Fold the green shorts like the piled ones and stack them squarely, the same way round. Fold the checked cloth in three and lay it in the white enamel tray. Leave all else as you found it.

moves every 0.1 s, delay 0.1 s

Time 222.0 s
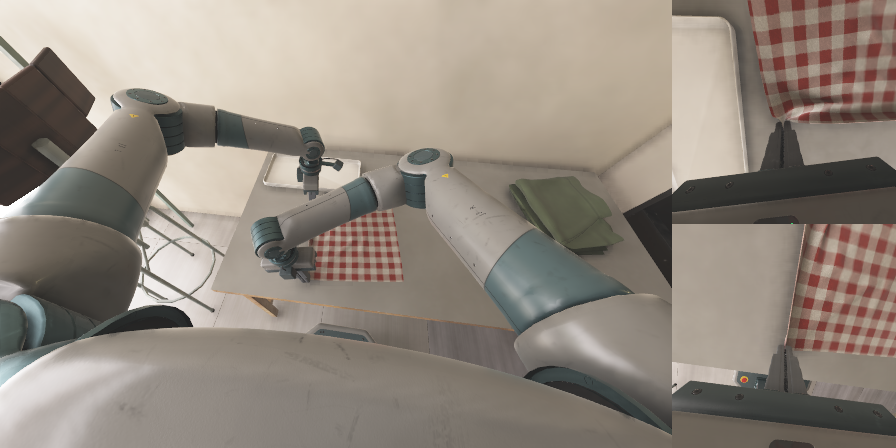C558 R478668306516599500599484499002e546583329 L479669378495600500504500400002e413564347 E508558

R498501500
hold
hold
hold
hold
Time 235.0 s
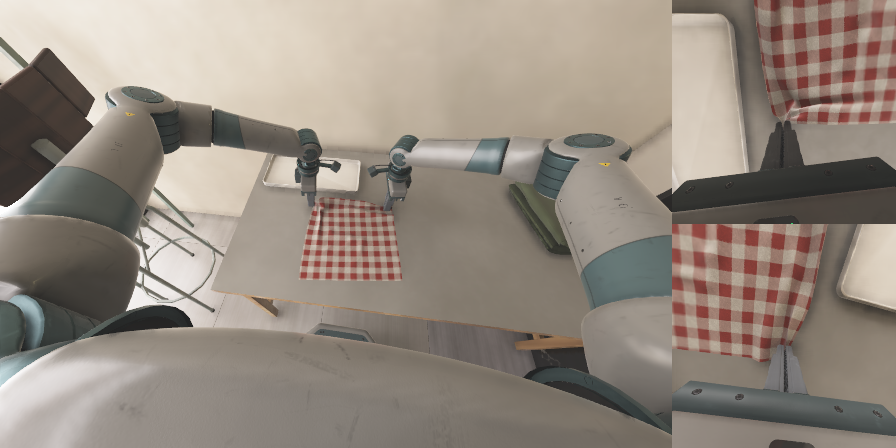C558 R549671375500600502502498600002e609568322 L477668378496600503502503400002e409562346 E508558

R501480492510500500500 L496487490510503497500
R500480491510500500500 L496486488510503497500
R501481490511500500500 L496486487511503498500
R500483488512500500500 L497485486512502498500
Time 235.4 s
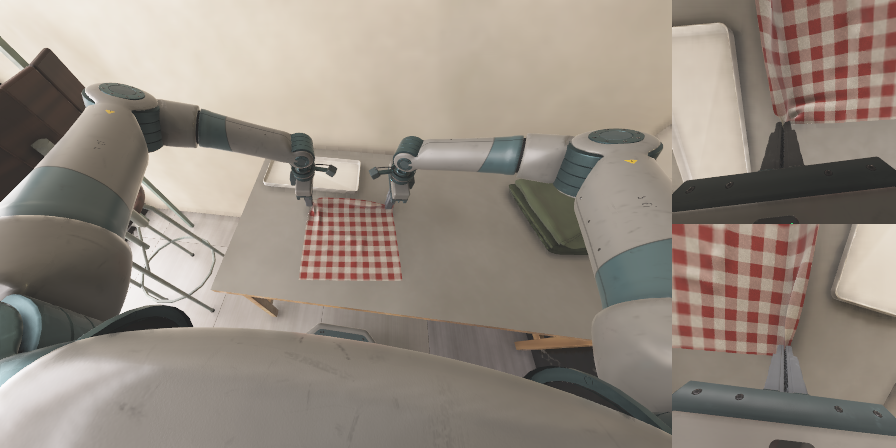C558 R549664373500599514502486599002e615564320 L476664375499599514499514401002e402560344 E508558

R500485486512500500500 L497485486512501499500
R499485485512500500500 L498485485512500499500
R500487484511500500500 L498487484511500500500
R500489483511500499500e512500492 L498488483511500500500
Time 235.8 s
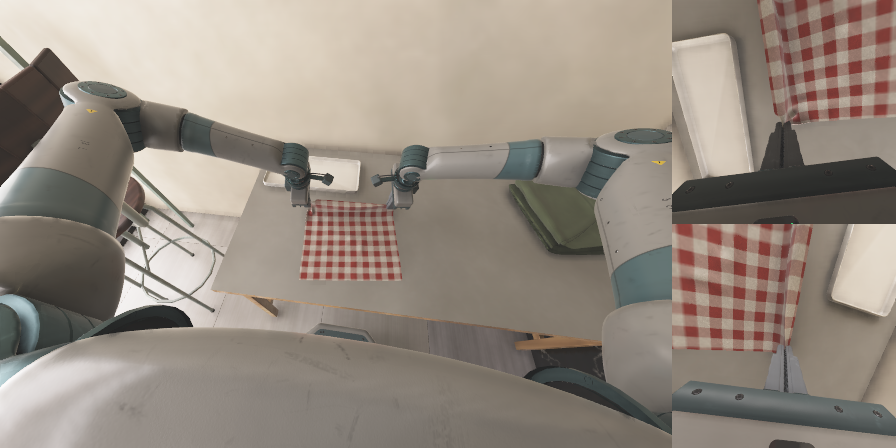C558 R549660369500597526502474597002e620563317 L475660371501597526498526403002e399559342 E508558

R501492482511500499500e511502492 L497491482512500500500
R500494482512500499500 L497494482512500500500
R500497481512500500500 L497497482512500500500e499511498
R500499481512500500500 L498499481512500500500e504514499
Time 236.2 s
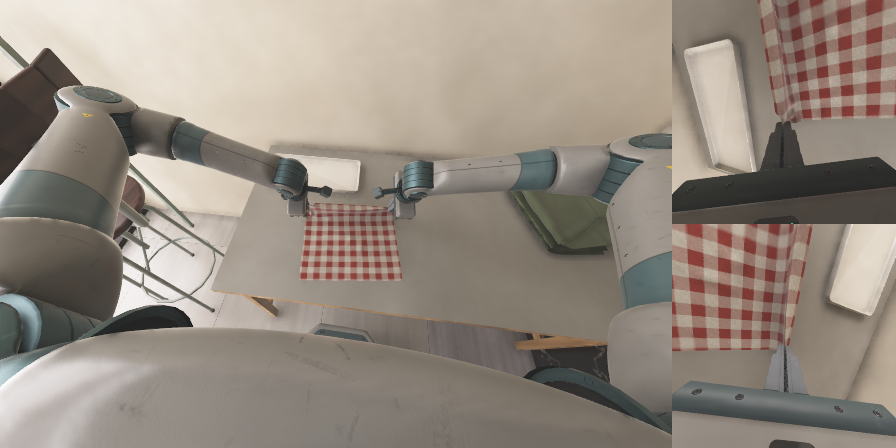C558 R549657363500592540502460592002e625565313 L474657365501592540498540408002e396562341 E508558

R500502481511500500500 L499501481511500500500
R501503481511500499500 L499502481511500500500
R501504481511500499500 L499503481511500500500
R500504481511501499500 L499504481511500500500
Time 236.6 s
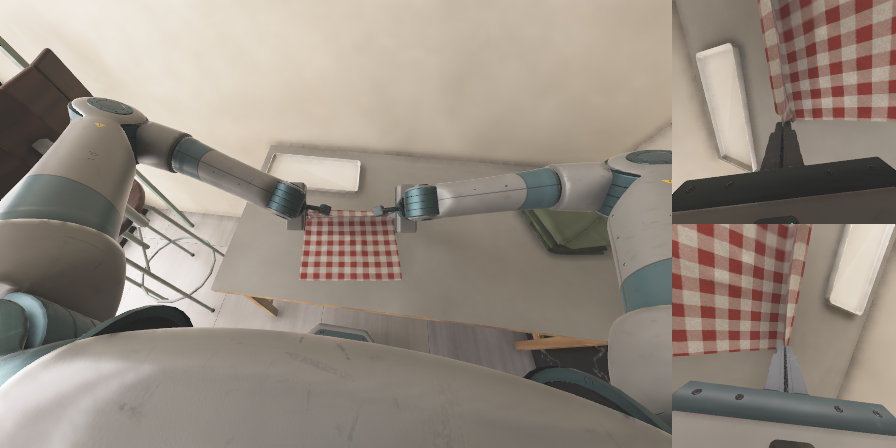C558 R549658357500586551501449586002e627571310 L474658359501586551498551414002e397567341 E508558

R500505481511501500500 L499505481511499500500
R500506482511501500500 L500506481510499500500
R500508482509500500500 L500508482509500500500
R500510483508500499500 L499510483508500500500
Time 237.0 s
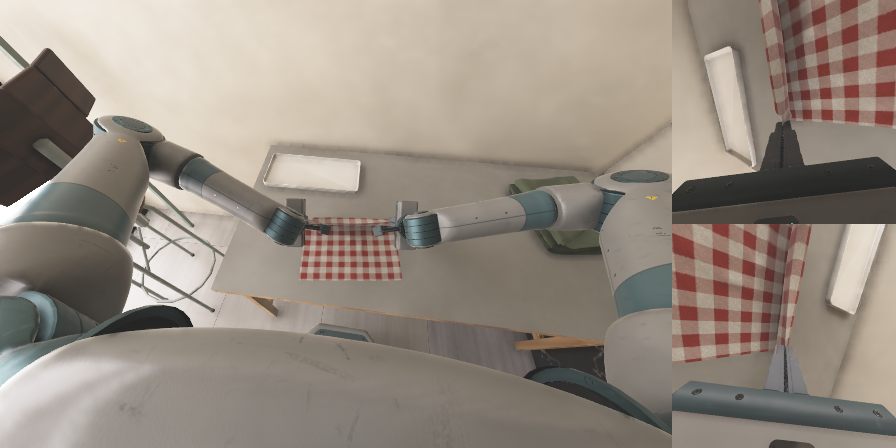C558 R548659352500580560502440580002e628577308 L474659354501580560499560420002e400574340 E508558

R500512484507500499500e497521493 L499512484507500500500
R500513485507500499500e497521493 L499513485507500500500
R500513487506500500500e497518494 L499513487506500500500
R500511490505500500500e498516494 L499511490505500500500e508516497
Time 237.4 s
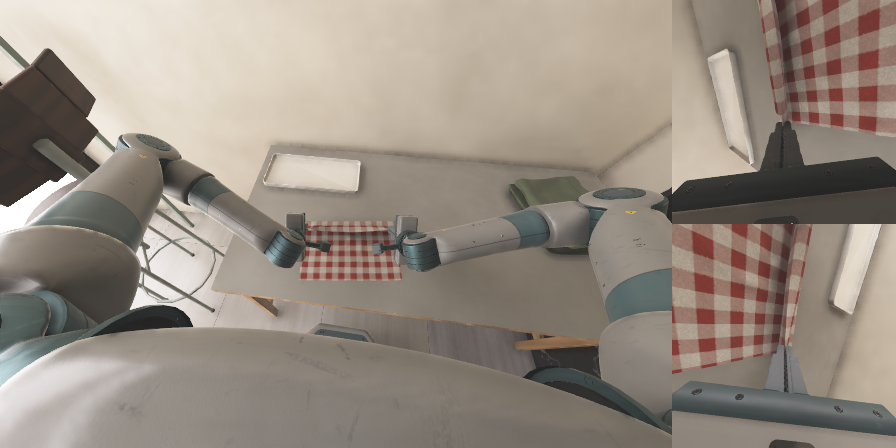C558 R548663347501574567501433574002e627584305 L474663349501575567499567425002e402583339 E508558

R501508493 L500508492504500500500
R501506495503500500500 L500506495
L499504496
R500502498
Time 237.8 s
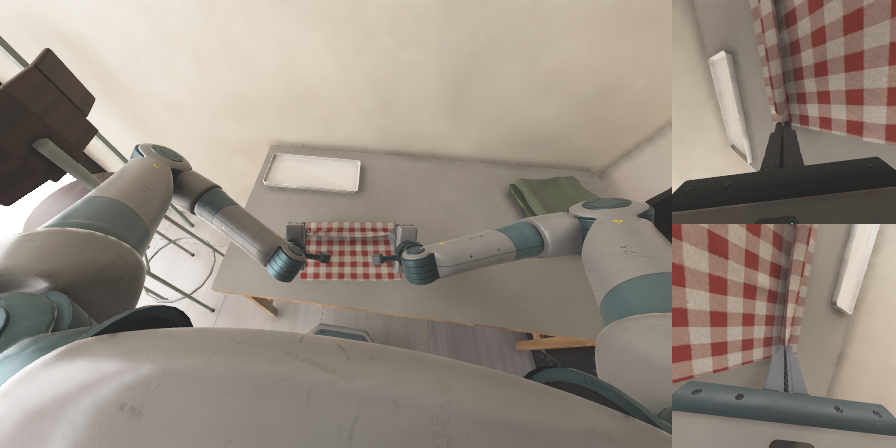C558 R548667344500571570501430571002e627589303 L474667346501571570499570429002e405588337 E508558

L499500499
hold
hold
R500501502500501499500 L500500502
R500502504500501498500 L500502504501500500500
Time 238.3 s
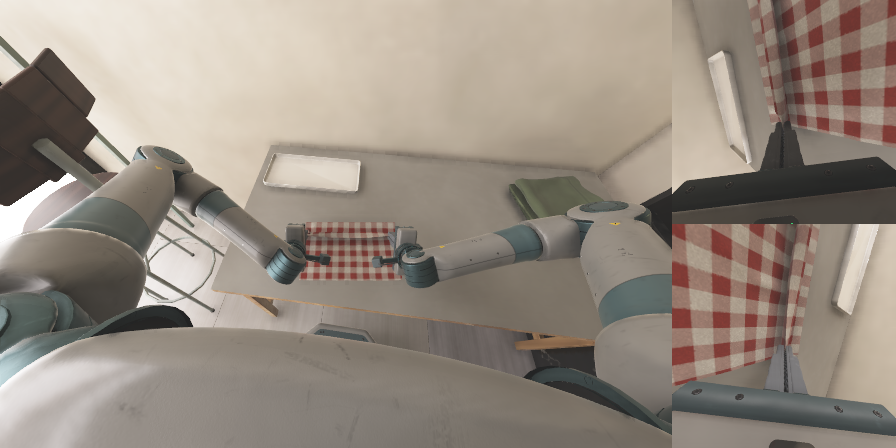C558 R548667344500571571501429571002e627590302 L474667346501571570499570429002e405588337 E508558

R500502505 L500502506
R500502505500501499500 L500502506
hold
R500500502500500500513 L500500502500500500513
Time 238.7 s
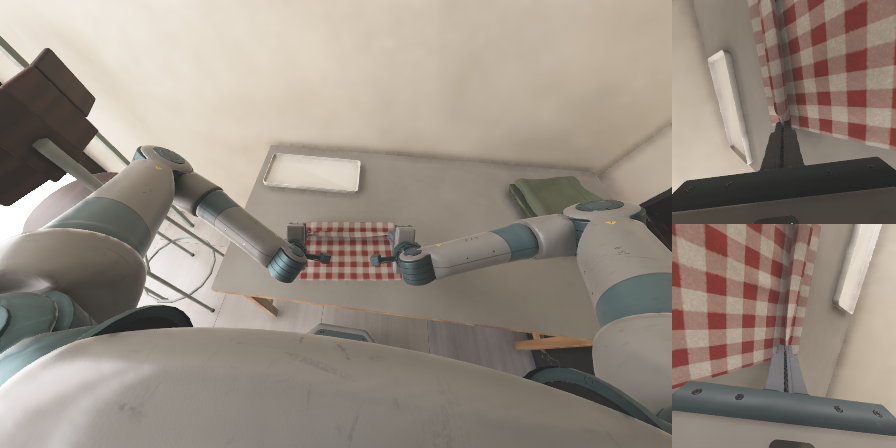C558 R548668345502571571501429571002e626590303 L474668348501571571499571430002e405588337 E508558

R501498501 L500498501
R500496502500500500518 L500496502500500500512
R500494503 L500494503
R499494502500500500503 L500494502500500500503
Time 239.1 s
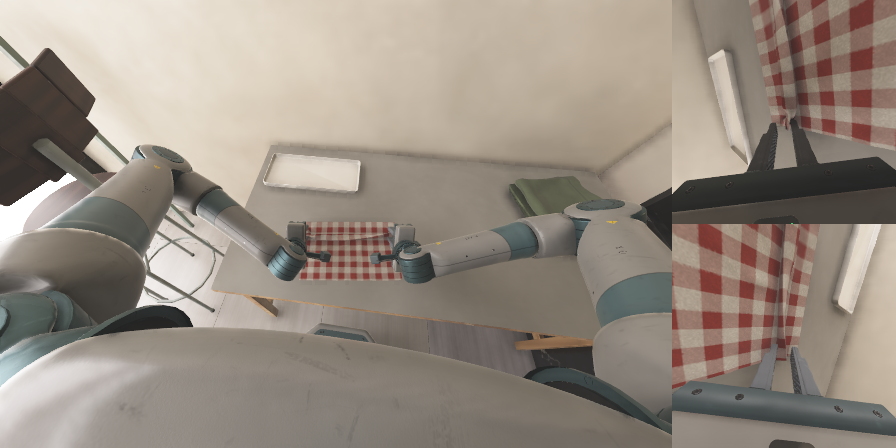C558 R549668346502571571501429571025e626589304 L474668349501571571499571429025e405588338 E508558

hold
R500497498 L500497498
R500498496 L500498495
R500499493 L500499493
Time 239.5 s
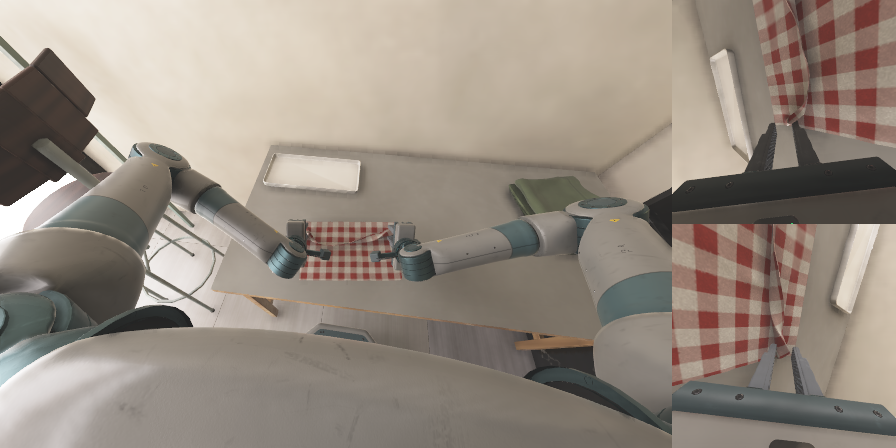C558 R548667347502571570501429571028e626589304 L474666349501571571499571429028e404587338 E508558

R500499490499500500500 L500499490
R500499486498500500500 L499499487498500500500e503501500
R500499481497500500500 L499499481497500500500
R500499476495500500500e500499500 L500499476495500500500
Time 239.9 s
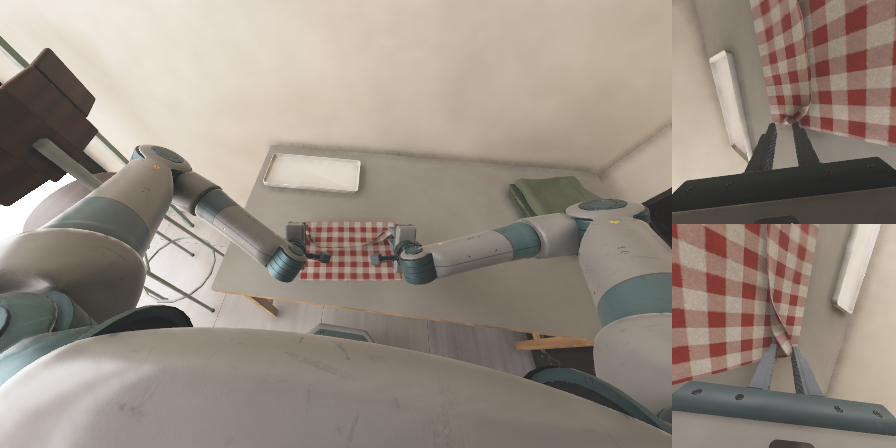C558 R548666344502572570501430572028e626589303 L474666346501571570499570429028e405588337 E508558

R499498473491500500500 L501498472491500500500
R499496473487500500504 L501497471486500500504
R499495473483501500500 L502495470483500500500
R499493473481501500505 L502494470481500501500
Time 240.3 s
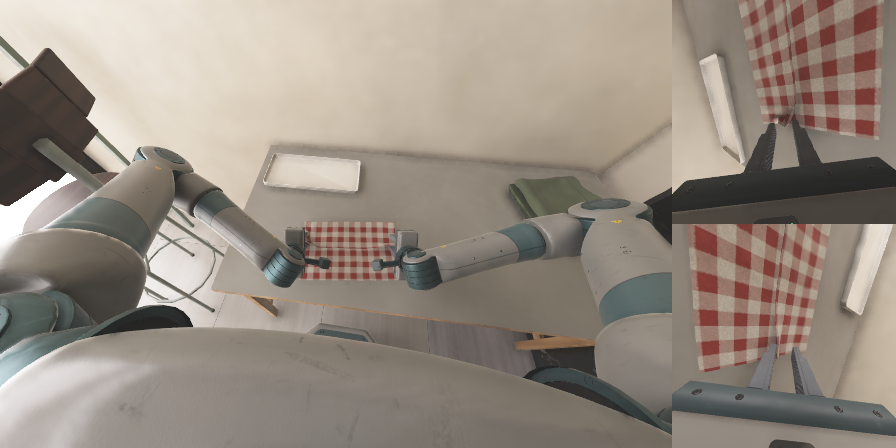C558 R548666336502577563501437577028e627588303 L474666338501577564499564423032e405588337 E508558

R499493472479500500500 L502493470480500501500e495481506
R500492471478500501507 L502492470478500501503e494478506
R499492470477500501500 L502492470477500500500e493476505
R499492470477501501500 L502492470477500500500
